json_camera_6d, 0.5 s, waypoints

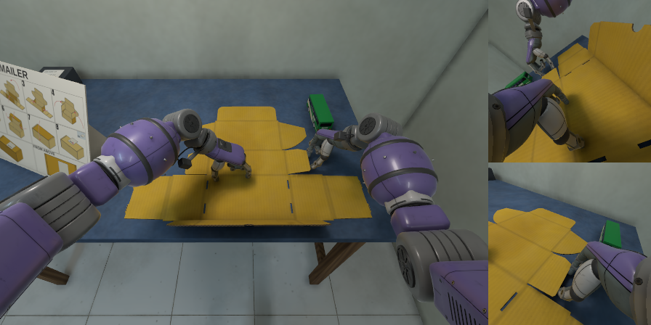R 204 -10 721, -34 70 63, -15 -70 69, 20, tips 17 22 125, 14 70 126, 7 43 74, -10 41 66. L -34 40 690, 0 61 79, -99 9 -7, 51, tips 16 -2 124, 15 -92 125, 6 -44 74, -10 -40 66. Base. Head 0 52. Camera 584, 0 -62 -79
{"right": {"position": [0.204, -0.010, 0.721], "rotation": [-0.930, -0.142, -0.340, -0.146, -0.704, 0.695], "gripper": 0.020, "thumb": [0.017, 0.022, 0.125], "index": [0.014, 0.070, 0.126], "middle": [0.007, 0.043, 0.074], "ring": [-0.010, 0.041, 0.066]}, "left": {"position": [-0.034, 0.040, 0.690], "rotation": [0.108, 0.784, -0.611, -0.994, 0.086, -0.066], "gripper": 0.051, "thumb": [0.016, -0.002, 0.124], "index": [0.015, -0.092, 0.125], "middle": [0.006, -0.044, 0.074], "ring": [-0.010, -0.040, 0.066]}, "base": [0.000, 0.000, 0.000], "head": [-0.002, 0.906]}

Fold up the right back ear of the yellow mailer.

{"right": {"position": [0.198, -0.012, 0.719], "rotation": [-0.847, -0.281, -0.451, -0.106, -0.743, 0.661], "gripper": 0.018, "thumb": [0.015, 0.023, 0.125], "index": [0.016, 0.069, 0.126], "middle": [0.007, 0.043, 0.073], "ring": [-0.010, 0.041, 0.065]}, "left": {"position": [-0.036, 0.049, 0.698], "rotation": [0.102, 0.783, -0.614, -0.995, 0.079, -0.064], "gripper": 0.035, "thumb": [0.014, -0.014, 0.124], "index": [0.015, -0.085, 0.126], "middle": [0.006, -0.044, 0.073], "ring": [-0.010, -0.040, 0.066]}, "base": [0.000, 0.000, 0.000], "head": [-0.002, 0.906]}
